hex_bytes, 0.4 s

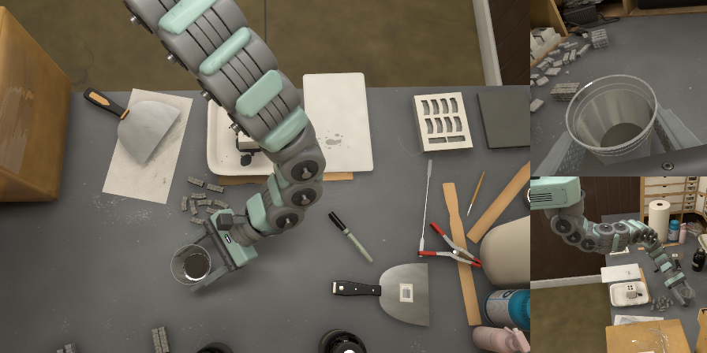R -166 928 63, -75 50 -44, -51 0 86, 69. Camera 981, -1 96 27, 100 1 0

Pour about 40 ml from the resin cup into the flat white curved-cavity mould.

95F7A76BF8368047E762E
